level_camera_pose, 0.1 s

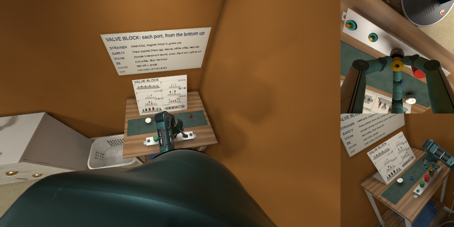R 29 737 313, 0 100 0, -98 0 -20, 23, tips 0 -20 152, 17 10 152, -17 10 152. Base. Head 20 57. Camera 844, 0 84 54, 100 0 0
R507684328500600500402500480023t500500500i500500500m500500500 B500500500 E500500

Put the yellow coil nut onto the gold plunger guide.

R507684328501600500401501488026t500499500i501501500m500501500
